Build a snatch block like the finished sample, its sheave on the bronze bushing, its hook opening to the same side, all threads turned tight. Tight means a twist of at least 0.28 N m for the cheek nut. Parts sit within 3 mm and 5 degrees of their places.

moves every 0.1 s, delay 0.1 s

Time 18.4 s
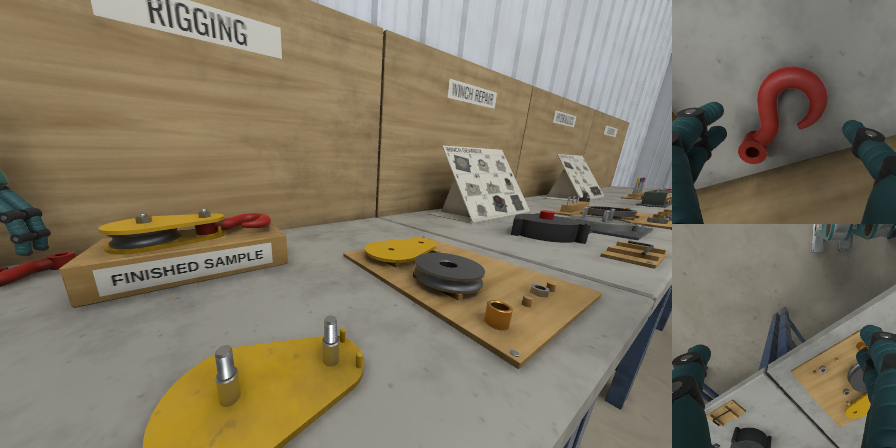C514 R597483270500600500400500507126t500425646i512574647m488574647e632442206 L359532334500600500401500489104t500561646i512440647m488440646e379479262 E504514

L498521501
L500519500
L500515500t500493500i500505500m500506500
L500508500t500487500i500511500m500512500
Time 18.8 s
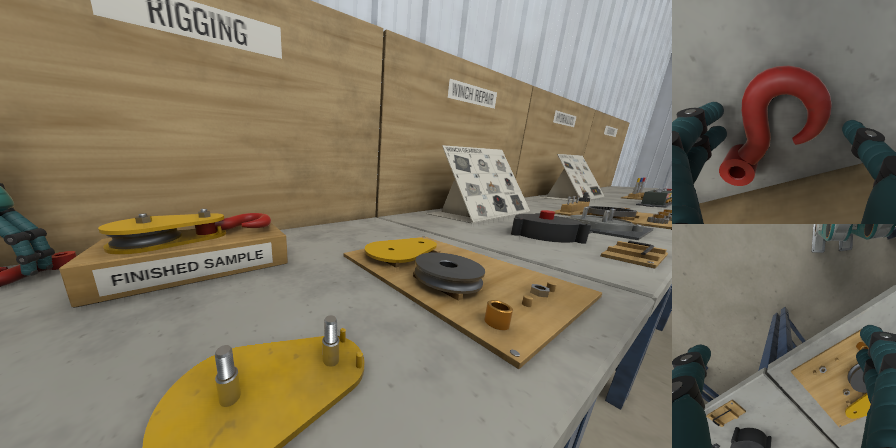C514 R597483270500600500400500507126t500425646i512574647m488574647e632442206 L358541334500600500401500489104t500561646i512440647m488440646e380482263 E504514

Li500511500m500513500
Lt500491500i500511500m500512500
Li500511500m500512500
Lt500495500i500512500m500511500
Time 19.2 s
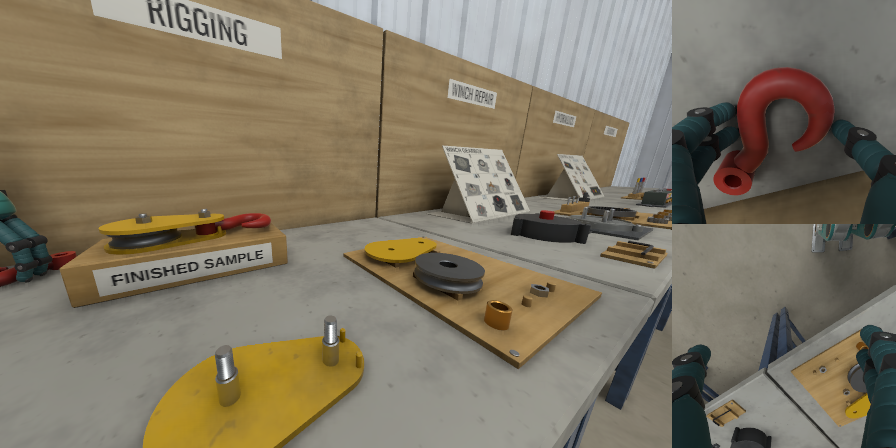C514 R597483270500600500400500507126t500425646i512574647m488574647e632442206 L358543334499600500401499489082t500551645i512451647m488453646e380483263 E504514

L501501500t500493500i500510500m500500501
Lt500491500i500498500m500498500
Lt500500501i500501500m500502500
Lt500491500i500510499m500512499
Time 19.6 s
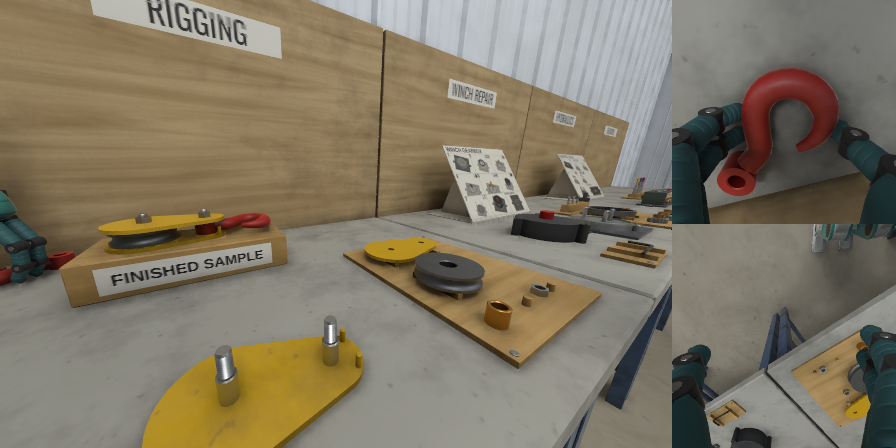C514 R597483270500600500400500507126t500425646i512574647m488574647e632442206 L358543334500600500401500489072t500548645i512458647m488458647e380483263 E504514

Lt500482498i500520497m500519497
Lt500476497i500522497m500520497
Lt500475497i500519497m500517497
L500499500t500473496i500521496m500520497
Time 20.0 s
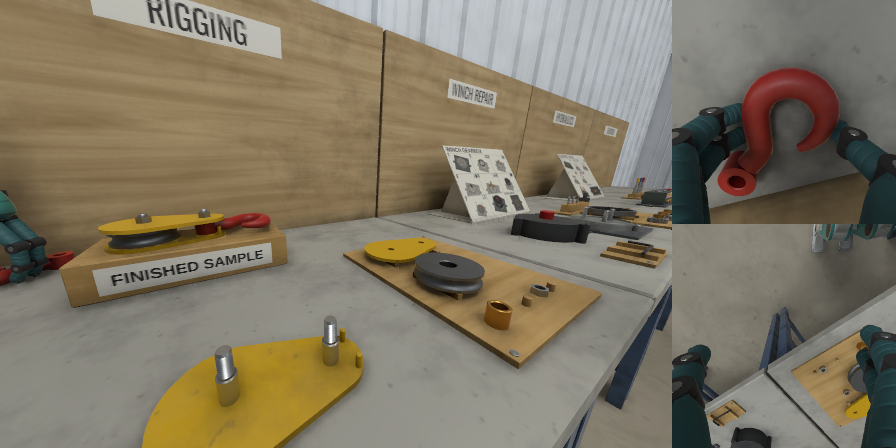C514 R597483270500600500400500507126t500425646i512574647m488574647e632442206 L358543334499600500401499489069t500547645i512461647m488462646e380483263 E504514

L501494500
L505480499
L509465498501504500500
L515457496501517500500
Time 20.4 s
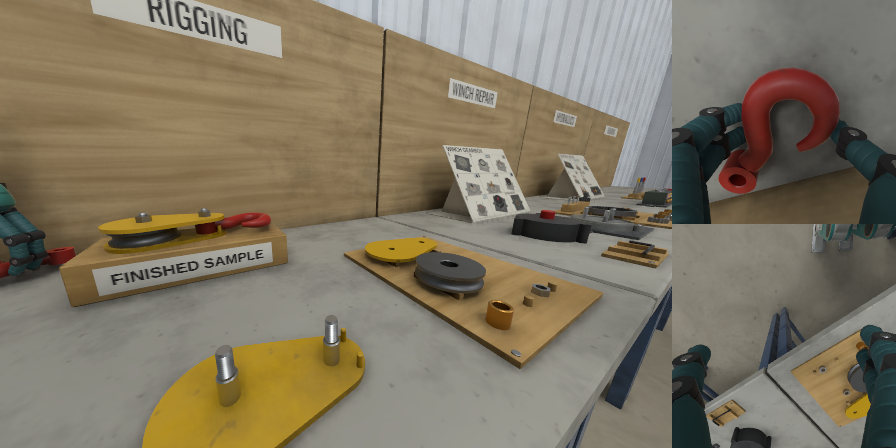C514 R597483270501600500400500507126t500425646i512574647m488574647e633442206 L360538334500600500401500490068t500547645i512461647m488462647e379482262 E504514

L521458495501531499500
L525461495501541499500
L526465494500546500500
L529469494500548500500
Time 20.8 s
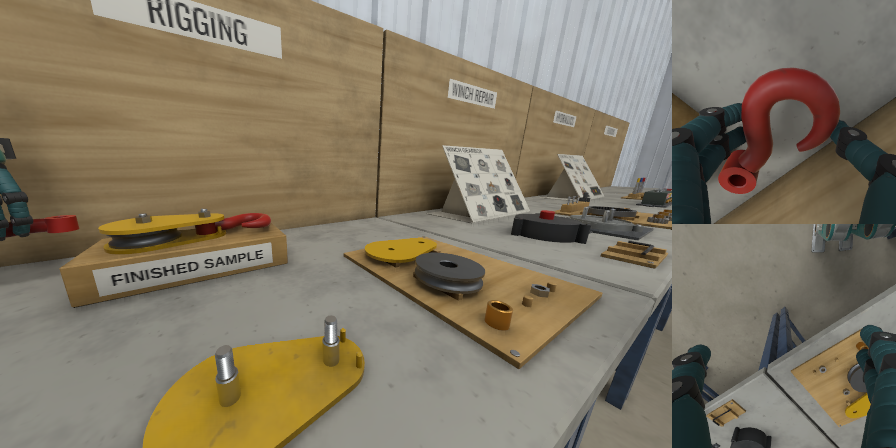C514 R597483270500600500400500507126t500425646i512574647m488574647e632442206 L368523332500600500405500530068t500547645i512461647m488462647e376475259 E504514

L533475493501548499500
L536482492501548499500
L538488491500548500500
L541493491500548500500
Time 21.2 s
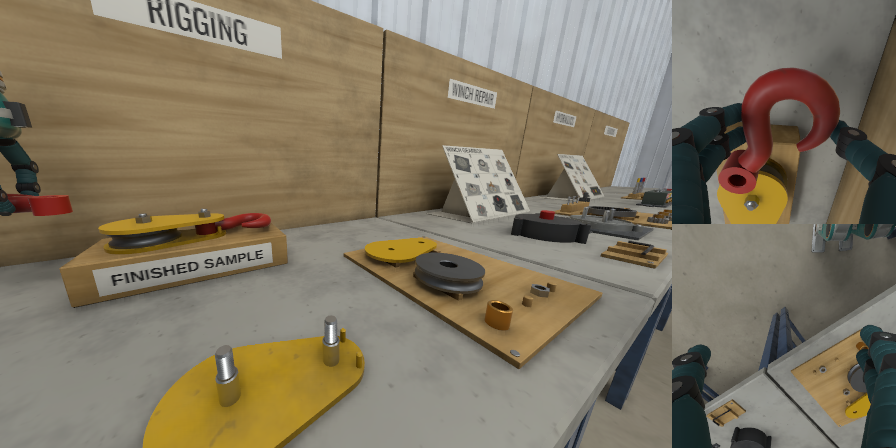C514 R597483270500600500400500507126t500425646i512574647m488574647e632442206 L384512329499600500457499590068t500547645i512461647m488462647e375471257 E504514

L542496491500547499500
L543497491500548499500
L542497491500548499500
L542497491500547500500e506496508
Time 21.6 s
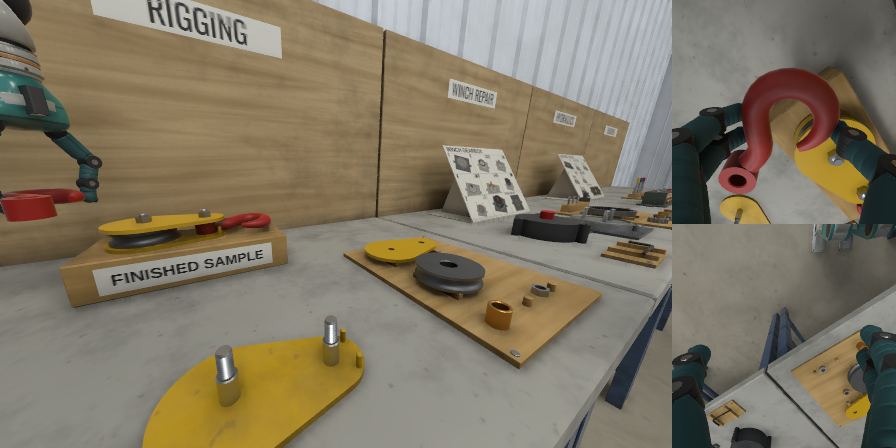C514 R597483270500600500400500507126t500425646i512574647m488574647e632442206 L402511325499600501528500596068t500547645i512461647m488462647e376471258 E504514

L540497492500544500500e507495509
L531497493500534499500e506499508
L521497495500524499500e505501506
L510498498500512500500e503500504
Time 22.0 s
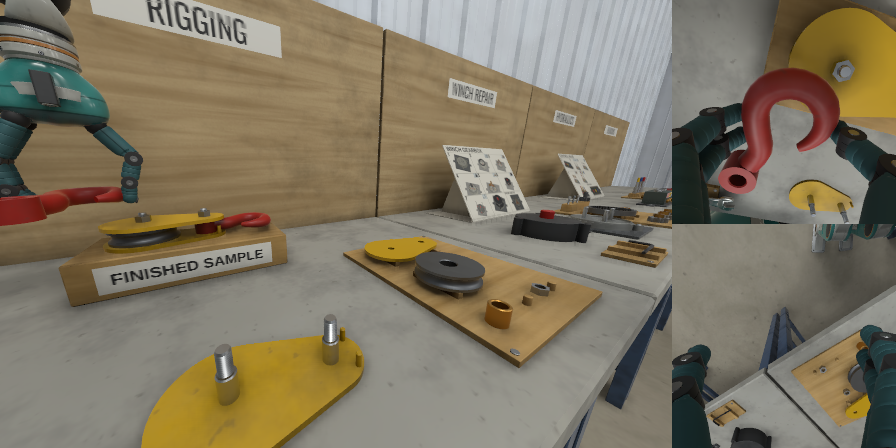C514 R597483270500600500400500507126t500425646i512574647m488574647e632442206 L418511322500600500577500564068t500547645i512461647m488462647e378470261 E504514

hold
hold
hold
L500498499
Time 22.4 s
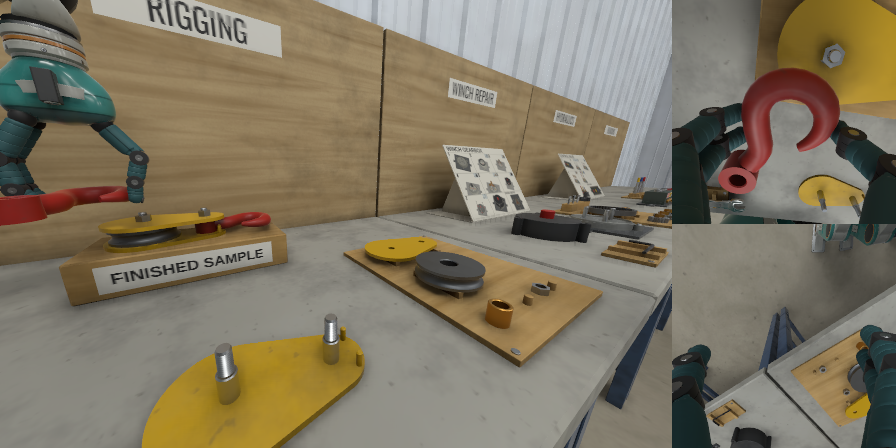C514 R597482270500600500400500507126t500425646i512574647m488574647e633442206 L419510322500600501581500559068t500547645i512461647m488462647e379470262 E504514

L500498499499500500500
B500498503
B500494511
B500488522
B500482532
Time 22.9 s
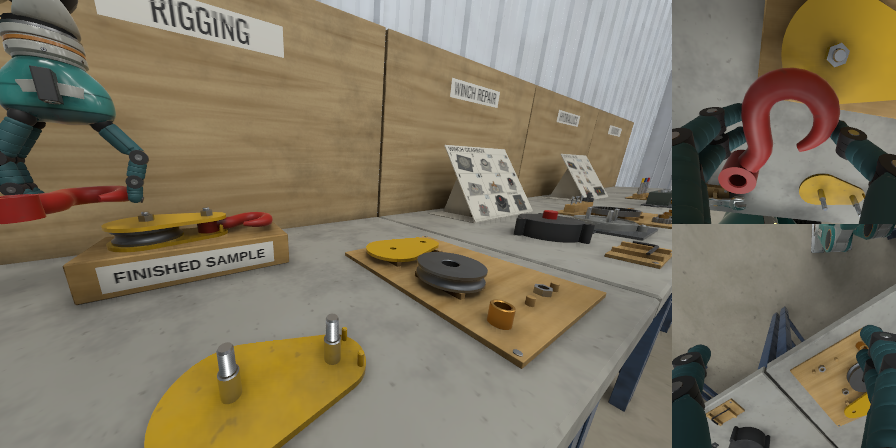C514 R597482270501600500400501507126t500425646i512574647m488574647e633442206 L419510322500600500581500559068t500547645i512461647m488462647e379470262 E504514

B500477540
B500473548
B500469554
B500467559
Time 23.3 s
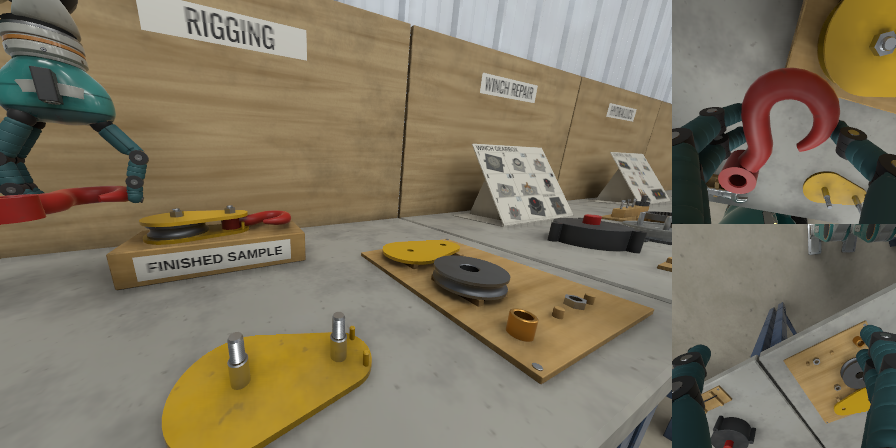C514 R597482270501600500400501507126t500425646i512574647m488574647e633442206 L419510322500600500581500559068t500547645i512461647m488462647e379470263 E504514

B501465562
B501465562
B501465562
B500466561
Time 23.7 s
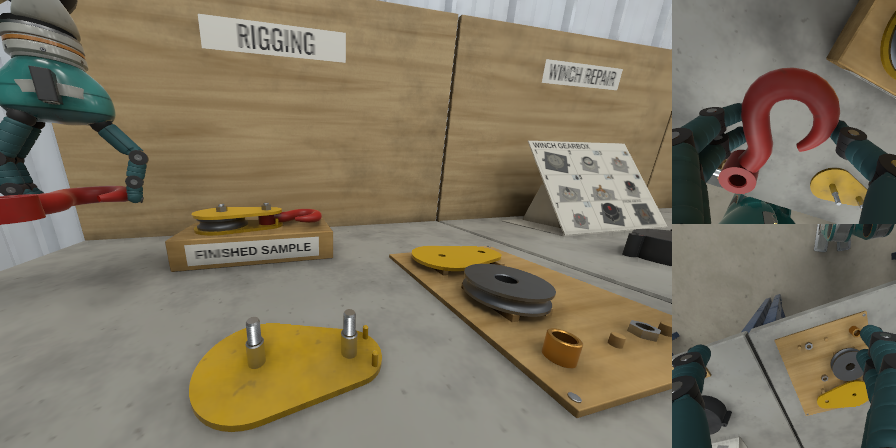C514 R597483270500600500400500507126t500425646i512574647m488574647e632442206 L419510322500600500581500559068t500547645i512461647m488462647e379470263 E504514

B500469556
B500472550
B500475544
B500480536
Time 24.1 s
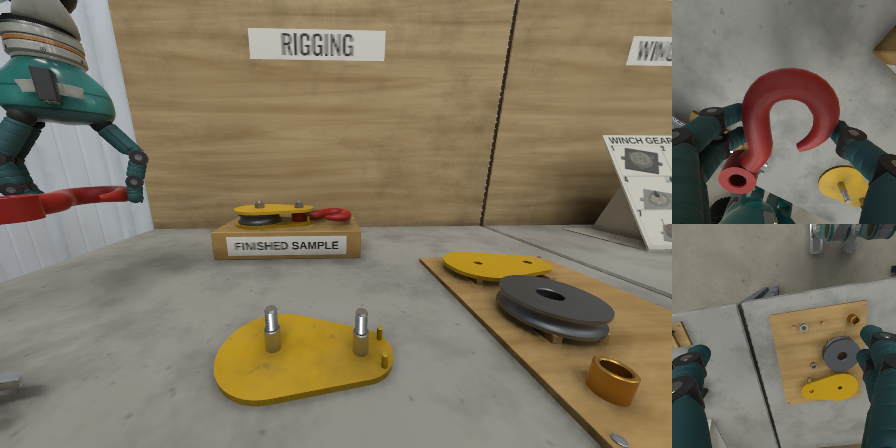C514 R597483270500600500400500507126t500425646i512574647m488574647e632442206 L419510322500600500581500559068t500547645i512461647m488462647e379470263 E504514

B500485527
L499499500 B500491517
hold
hold
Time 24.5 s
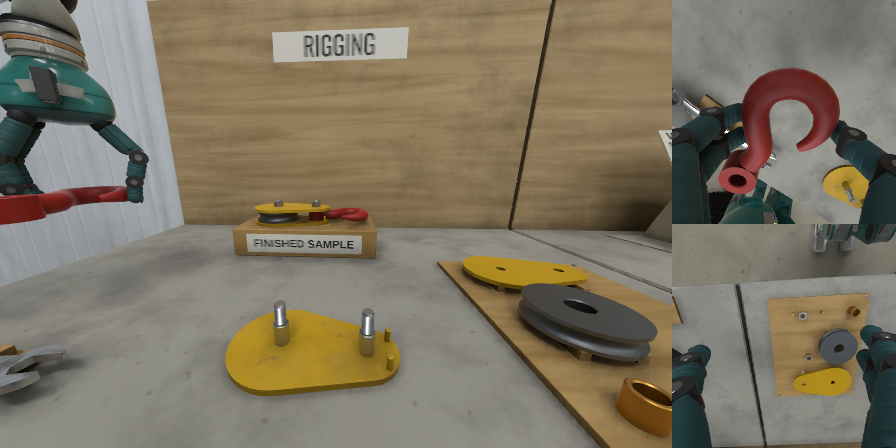C514 R597483270500600500400500507126t500425646i512574647m488574647e632442206 L419510322500600500581500559068t500547645i512461647m488462647e379470262 E504514

hold
hold
hold
hold
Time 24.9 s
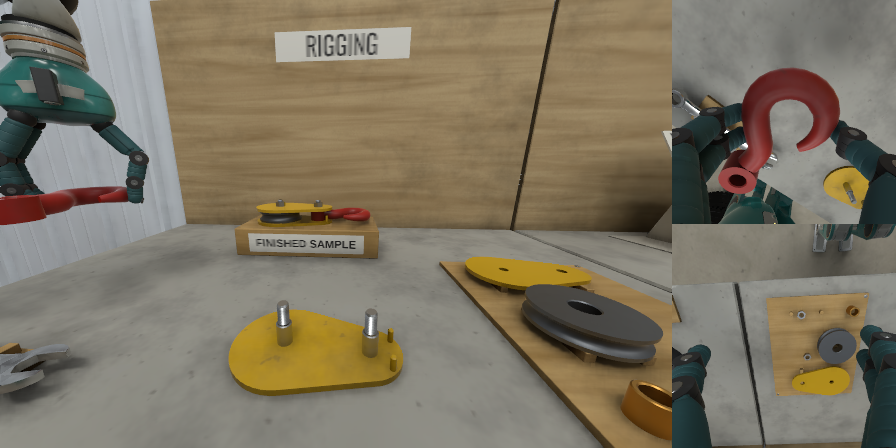C514 R597482270501600500400500507126t500425646i512574647m488574647e633442206 L419510322500600500581500559068t500547645i512461647m488462647e379470263 E504514

hold
R500501500500499500500
R502502500
R503503500501498501500
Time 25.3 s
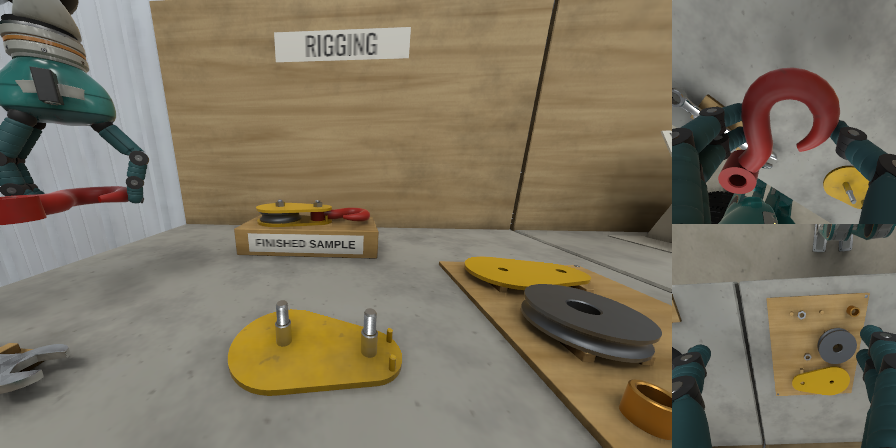C514 R597483270500600500400500506126t500425646i512574647m488574647e633442206 L419510322500600500581500559068t500547645i512461647m488462647e379470263 E504514

R503503500501496501500
R503504500501495501500
R503506500501495502500
R503508500501494502500
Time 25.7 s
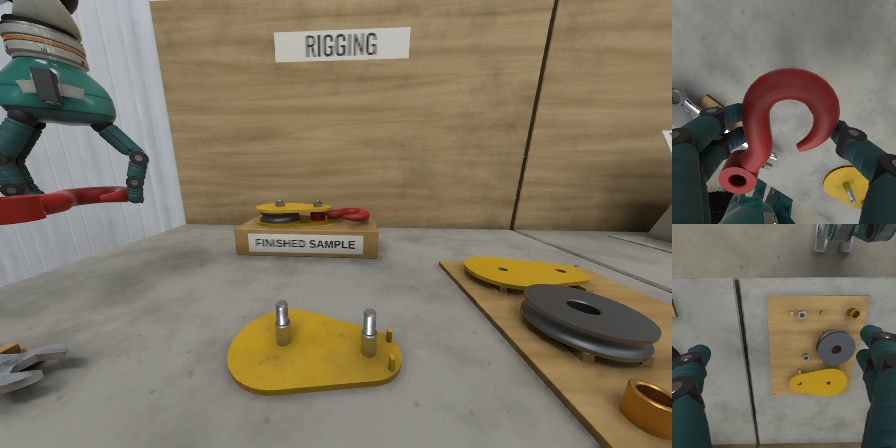C514 R598484270499600502400499501126t500425646i512574647m488574647e634444205 L419510322500600500581500559068t500547645i512461647m488462647e379470263 E504514

R503508501502493502500
R502509502502492503500
R501511502502490503500e506510500
R499512503502489503500e506513502
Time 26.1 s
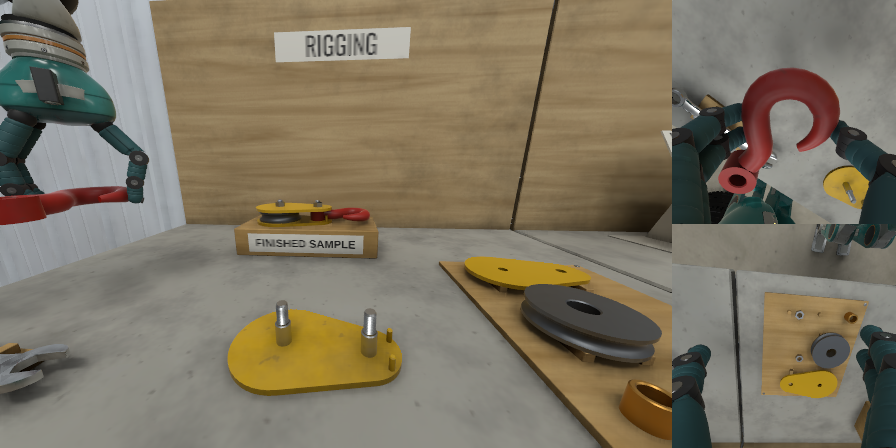C514 R599487271496600503400496492126t500425646i512574647m488574647e635448204 L419510322500600500581500559068t500547645i512461647m488462647e379470263 E504514

R497512505502488503500e506515505
R495514506502487503500e506516506
R492514506502485503500e505515508
R489514507502484503500e504513509
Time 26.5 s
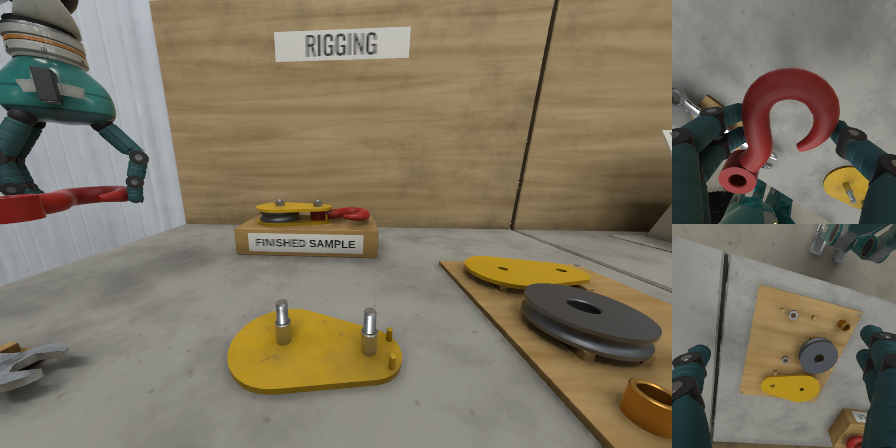C514 R598493273490599505404491472126t500425646i512574647m488574647e638454206 L419510322500600500581500559068t500547645i512461647m488462647e379470263 E504514

R487515508502483503500
R484514509503482503500e503514513
R481513509503480503500e502512516
R479513508503479502500e500509519
